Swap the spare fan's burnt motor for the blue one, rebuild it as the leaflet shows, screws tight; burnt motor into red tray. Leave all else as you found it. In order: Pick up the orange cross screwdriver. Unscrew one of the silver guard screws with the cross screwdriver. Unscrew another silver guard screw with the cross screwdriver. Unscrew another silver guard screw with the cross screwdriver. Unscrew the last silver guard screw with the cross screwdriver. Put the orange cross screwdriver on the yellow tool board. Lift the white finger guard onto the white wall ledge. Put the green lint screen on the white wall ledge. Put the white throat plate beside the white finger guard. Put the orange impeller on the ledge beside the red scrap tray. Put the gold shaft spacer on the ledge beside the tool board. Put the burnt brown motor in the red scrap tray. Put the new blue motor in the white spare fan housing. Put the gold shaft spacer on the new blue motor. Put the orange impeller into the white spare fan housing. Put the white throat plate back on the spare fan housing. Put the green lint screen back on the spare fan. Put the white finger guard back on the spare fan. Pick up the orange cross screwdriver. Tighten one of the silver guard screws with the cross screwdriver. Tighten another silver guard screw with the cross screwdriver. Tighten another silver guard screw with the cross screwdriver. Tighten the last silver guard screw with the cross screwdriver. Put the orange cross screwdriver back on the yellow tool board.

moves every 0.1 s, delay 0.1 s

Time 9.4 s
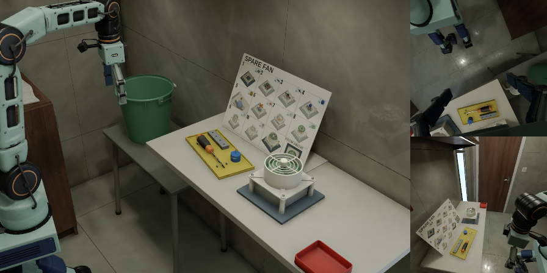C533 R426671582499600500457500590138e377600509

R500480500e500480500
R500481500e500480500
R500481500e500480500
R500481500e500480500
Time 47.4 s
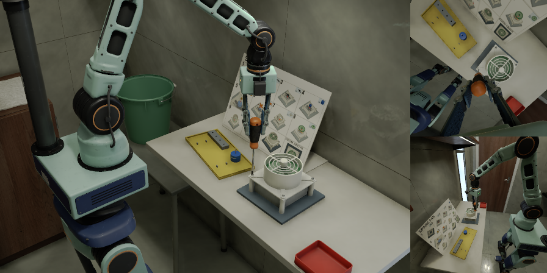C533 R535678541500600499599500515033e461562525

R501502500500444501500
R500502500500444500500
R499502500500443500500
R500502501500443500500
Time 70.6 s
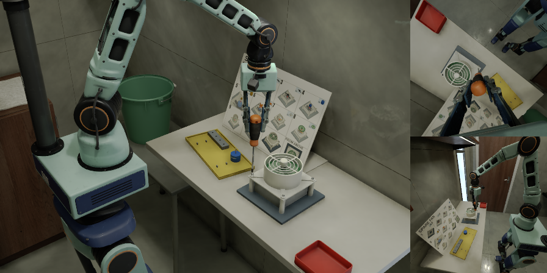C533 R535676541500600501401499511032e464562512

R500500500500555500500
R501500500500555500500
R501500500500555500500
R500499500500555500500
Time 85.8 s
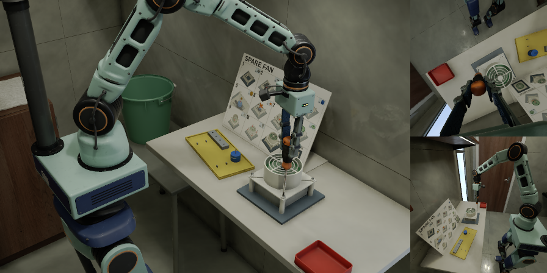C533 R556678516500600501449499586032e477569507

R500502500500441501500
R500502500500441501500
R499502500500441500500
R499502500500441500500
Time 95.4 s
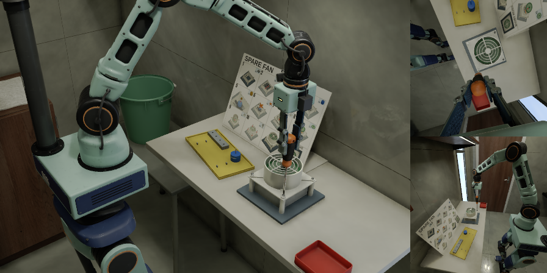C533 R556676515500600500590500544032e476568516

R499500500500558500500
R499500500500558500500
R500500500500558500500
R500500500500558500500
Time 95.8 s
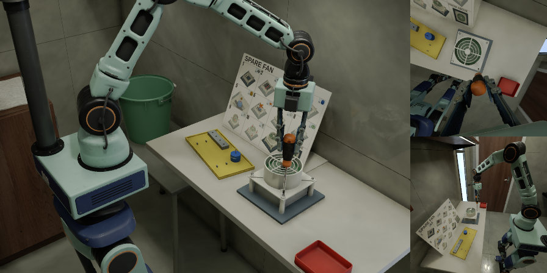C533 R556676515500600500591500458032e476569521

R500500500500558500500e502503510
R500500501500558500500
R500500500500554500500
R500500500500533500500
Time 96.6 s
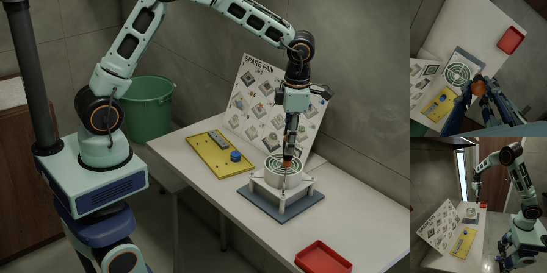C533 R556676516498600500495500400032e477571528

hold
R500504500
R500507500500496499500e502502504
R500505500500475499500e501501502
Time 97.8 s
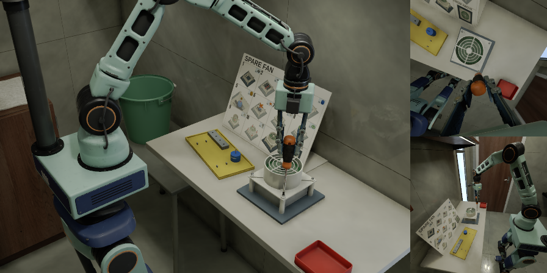C533 R556678516500600500599500487032e477569521

R500502500500441500500
R501502500500440500500
R500502500500441500500
R500502500500441500500
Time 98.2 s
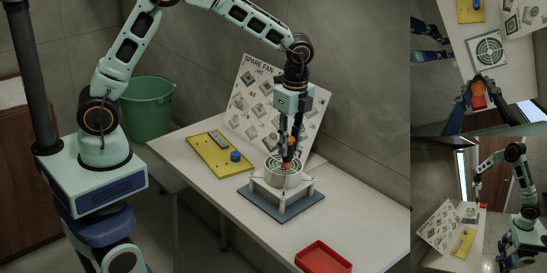C533 R556678516500600500572500569032e477568516

R500502500500441500500
R500502500500440500500
R500502500500440500500e502501484
R500502500500441501500
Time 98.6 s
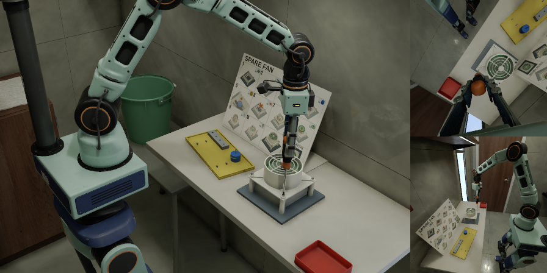C533 R556678516501600501491500600032e477568511

R500502500500441501500
R500502500500441500500
R500502500500441500500
R500502500500441500500
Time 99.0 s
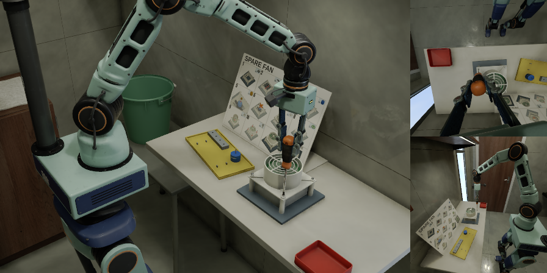C533 R556678516500600501417500555032e477569505

R500502500500440500500
R500502500500440500500
R500502499500441500500
R500502499500441500500
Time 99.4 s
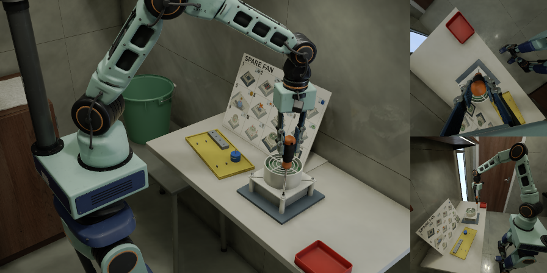C533 R556678516500600501405500469032e478569500

R500502499500441500500e503506479
R500502499500440500500
R500501499501445500500
R499498500500469500500
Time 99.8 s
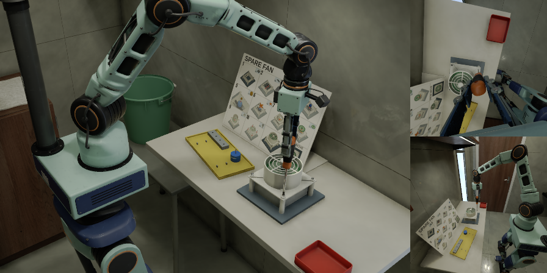C533 R556677516500600501465500406032e479571493

R499495500500497500500
R500494500500527500500
R501497500500548501500
R501500501500557501500
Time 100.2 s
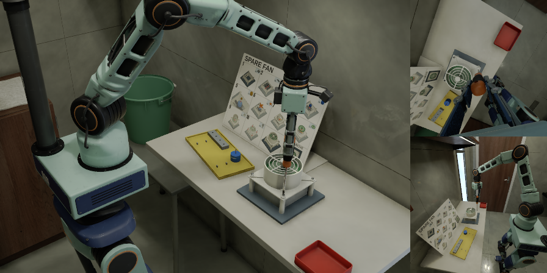C533 R556676516499600501473501404032e478571492

R500500500500558500500
R500499500500558499500
R500499500500558500500
R500500500500558500500
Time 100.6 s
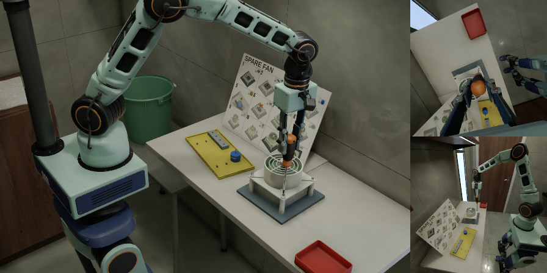C533 R556676516500600502409500459032e477569498

R501500500499558500500
R500500500500558500500
R500500500500558500500
R500500500500557501500
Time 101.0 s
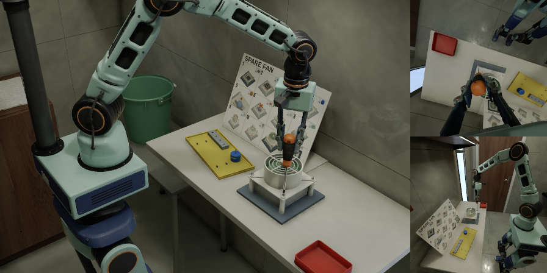C533 R556676516500600501411500545032e477568504

R500499500500558500500
R500500500500558500500
R499500500500558500500
R500500500500558500500
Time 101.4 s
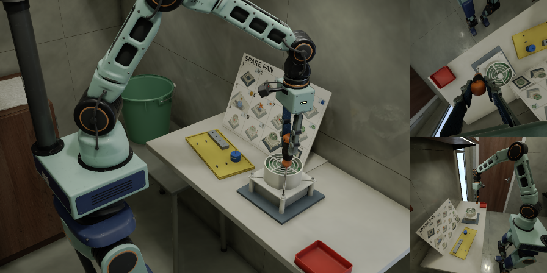C533 R556676516500600501478499597032e476568509

R500499500500558500500
R500499499500558500500
R500500499500558500500
R500500500500558500500
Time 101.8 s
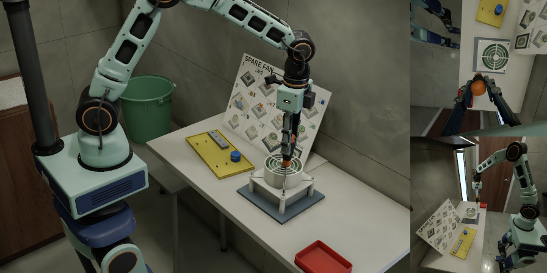C533 R556676516500600500562500579032e476568514

R500500500500558500500
R500500500500558500500
R499500500500558500500
R499500500500558500500
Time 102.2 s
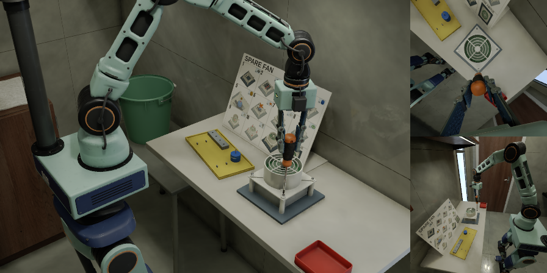C533 R556676515500600500600500501032e476569519

R500500500499558500500e501502509
R500500500499557500500
R500500500500558500500
R499500501500559500500
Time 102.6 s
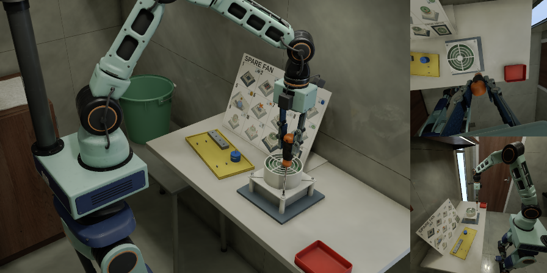C533 R556676515499600499565500424032e477570524

R500500500500554500500
R500499500500533500500
R500499500500511500500
hold
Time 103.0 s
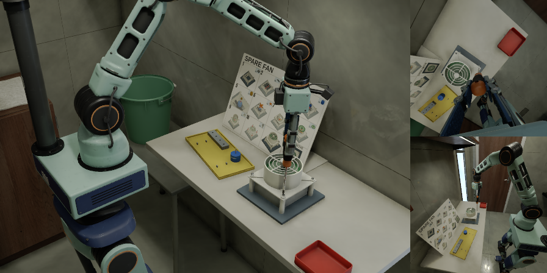C533 R556676516499600500497500400031e477571529

R500500500500500500500
R500501500
R500504500
R500507500500496500500
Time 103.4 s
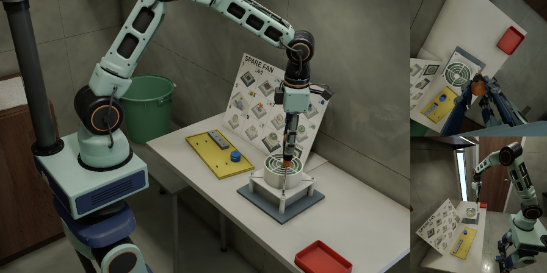C533 R556676516499600500495500400031e477571529

R500505500500476500500
R500502500500453500500
R500502500500443500500
R500502499500441500500
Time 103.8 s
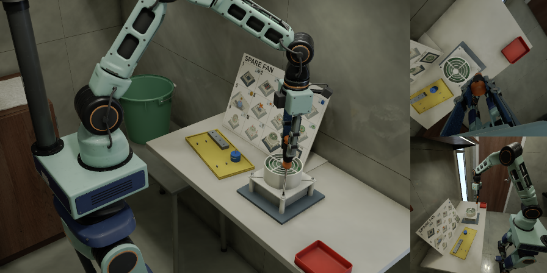C533 R556678516499600500531500405031e477571527

R500502499500441500500
R500502499500441500500
R500502500500441500500
R500502500500440500500
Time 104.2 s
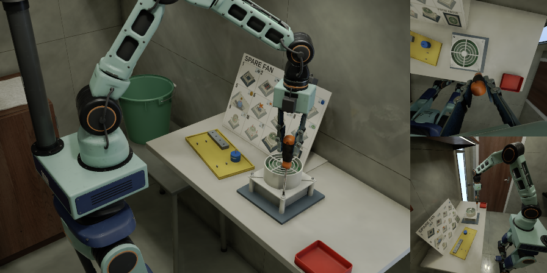C533 R556678516500600500593500464031e477569522

R501502500500441500500
R501502500500441500500
R501502500501440500500
R500502500501440500500e501499484
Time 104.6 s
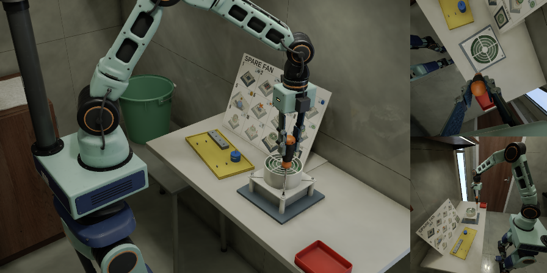C533 R556678516500600499586500551031e477569517

R500502500500441500500
R500502500500441500500
R500502500500441500500
R500502500500440500500
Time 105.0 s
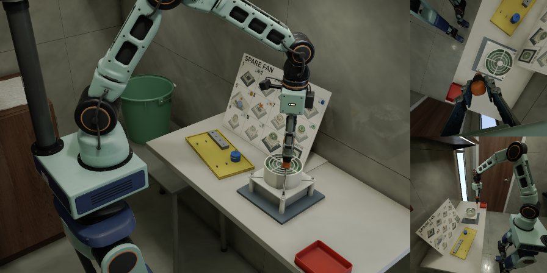C533 R556678516501600500514500599031e477568511

R500502500500440500500
R500502500500441501500
R500502500500441501500
R500502500500440500500e503503484
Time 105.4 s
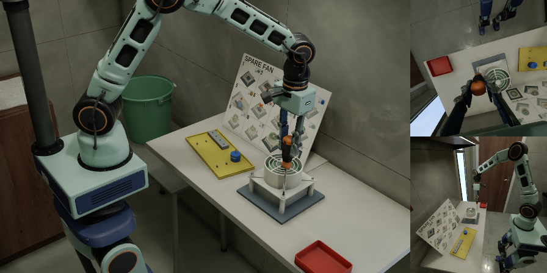C533 R556677516500600501431500573031e477568506

R499502500500440500500
R500502500500440500500
R500502500500441500500
R500502499500441500500
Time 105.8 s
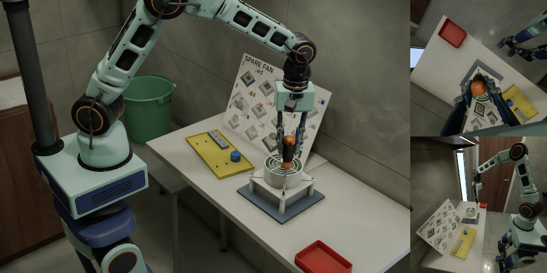C533 R556677516500600501400500491031e478569500

R500502499501440500500
R500502499500440500500
R500502500500441500500
R500502500500445500500
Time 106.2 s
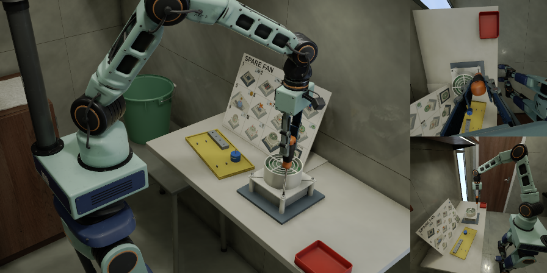C533 R556677516499600501445501417031e479571495

R500498499500469500500
R500495499501497500500
R500494500500526500500
R500497500500548500500
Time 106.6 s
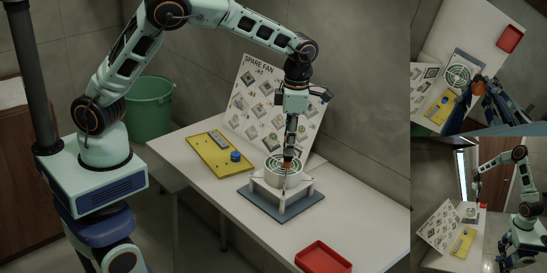C533 R556676516499600501487501401031e479572491

R500500501500557500500
R500500500500557500500
R500499500500557500500e499498510
R500500501500558500500
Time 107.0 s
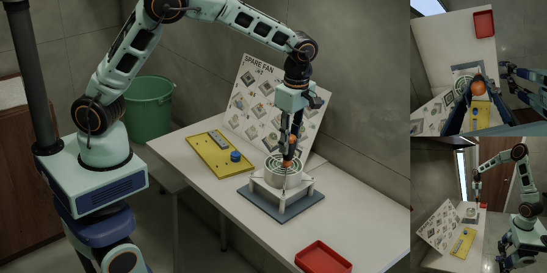C533 R556676516500600502420501440031e477570497

R500500500500558500500
R500499501500558500500
R500499500500558501500
R500500500500558501500
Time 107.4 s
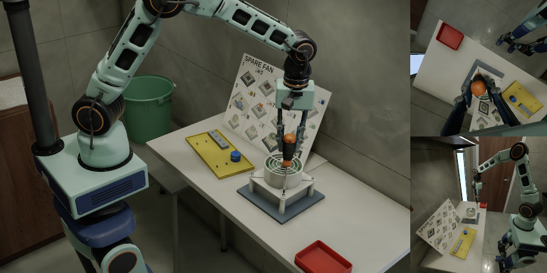C533 R556676516500600501403500523031e477569502

R500501500500557500500
R500500500500558500500
R500499500500558500500
R500499499500558500500
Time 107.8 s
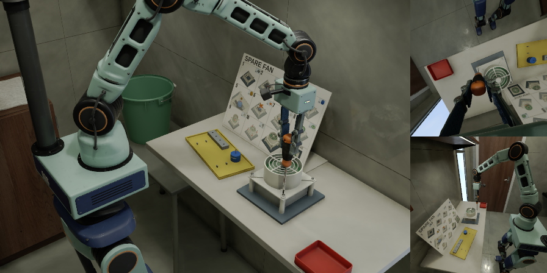C533 R556676516500600501457499590031e476568507

R500500499500558500500
R500500500500557500500
R500500500500558500500
R500500500500558500500
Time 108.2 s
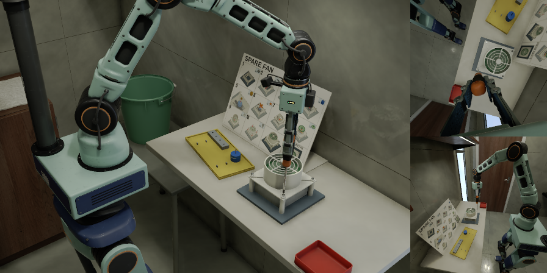C533 R556676516500600501543499590031e476568512

R500500500500558500500e500500508
R500500500500558500500
R500500499500558500500
R499500501500559500500
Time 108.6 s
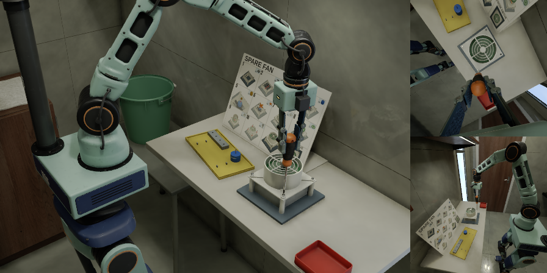C533 R556676515500600500597500524031e476568517

R499500501499557500500
R499500500499558500500
R500499500500558500500
R500499500500558500500
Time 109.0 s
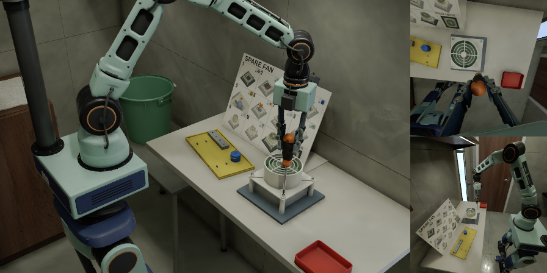C533 R556676516499600499580500439031e476569522

R500500500500558500500
R500500500500554500500
R500500500500533500500
hold
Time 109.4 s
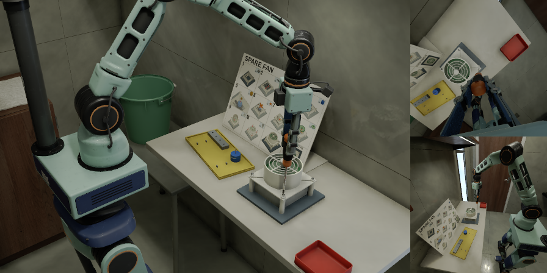C533 R556676516499600500505500400031e477570528

R500500500500502500500
hold
hold
R500504500
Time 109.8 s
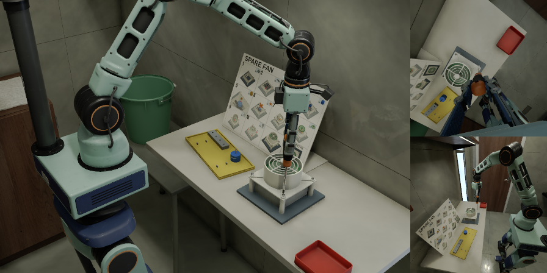C533 R556676516499600500495500400031e477571529

R500507500500496500500
R500505500500476500500e501501500
R500502500500455500500
R500502500500446500500
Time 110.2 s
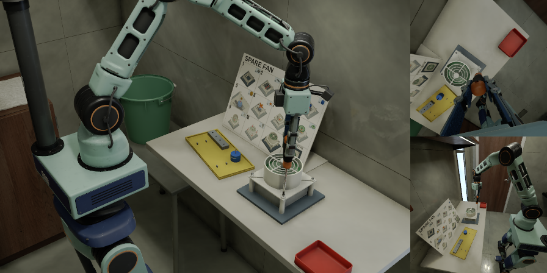C533 R556678516499600500510500401031e477571529

R500502499500445500500
R500502499500444500500
R500502499500444500500
R500502500500443500500
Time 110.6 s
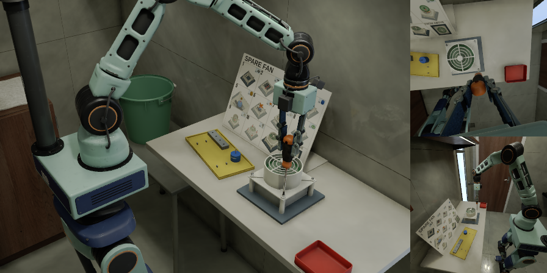C533 R556678516499600500580500440031e477570524

R500502500500443500500
R501502500500443500500
R501502500501444500500
R501502500501445500500
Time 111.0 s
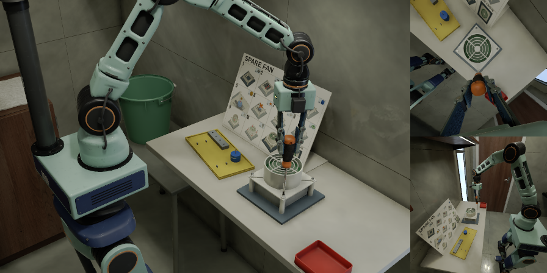C533 R556677516500600499598500521031e477569519

R500502500500444500500
R500502501500444500500
R500502500500443500500
R500502500501443500500
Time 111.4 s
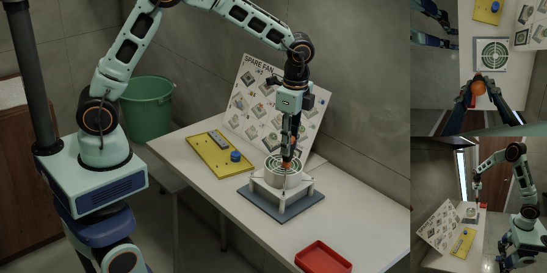C533 R556677516500600500549500587031e477568515

R500502500501444500500
R500502501500444500500e502501485
R500502501500444500500
R500502500500443500500
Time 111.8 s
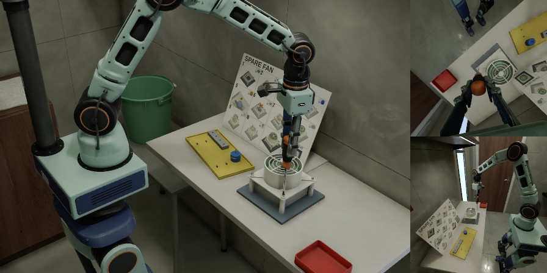C533 R556677516501600500467500595031e477568509

R500502500501444500500
R500502500500444500500
R500502500500443500500
R500502500500443500500
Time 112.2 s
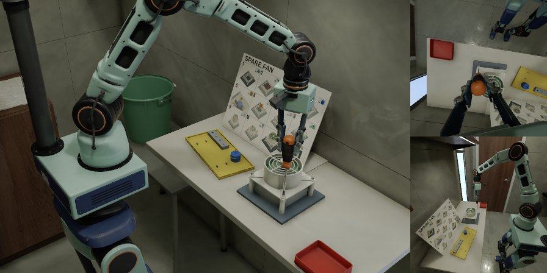C533 R556677516500600501408500538031e477569504

R500502500500444500500
R499502500500444500500
R499502499500444500500
R499502499500443500500e503505483
